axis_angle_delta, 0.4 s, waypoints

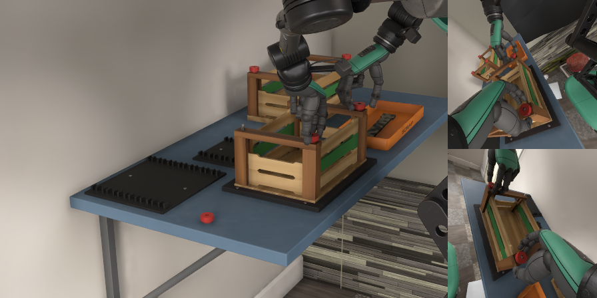R 348 -129 156, -2 -1 -100, 77 64 -2, 36, tips 15 21 124, 24 73 125, 7 72 125, -10 41 64, -21 38 58. L 353 119 155, 1 1 -100, -13 99 1, 36, tips 15 -21 124, 23 -72 125, 7 -72 125, -10 -41 63, -22 -39 57. Base. Camera -284 1435 667, 51 -79 -35, -84 -54 -3

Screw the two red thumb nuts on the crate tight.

right position: 0.2 -0.1 0.0; rotation: 0.03 -0.01 1.00 28.6; gripper: 3.6; thumb: 0.0 0.0 0.0; index: 0.0 0.0 0.0; middle: 0.0 0.0 0.0; ring: 0.0 0.0 0.2; little: 0.0 0.1 0.1
left position: -0.1 -0.1 0.0; rotation: -0.02 -0.01 1.00 28.8; gripper: 3.6; thumb: -0.1 0.0 0.1; index: 0.0 0.0 0.0; middle: 0.0 0.0 0.0; ring: 0.0 0.0 0.3; little: 0.0 0.0 0.1
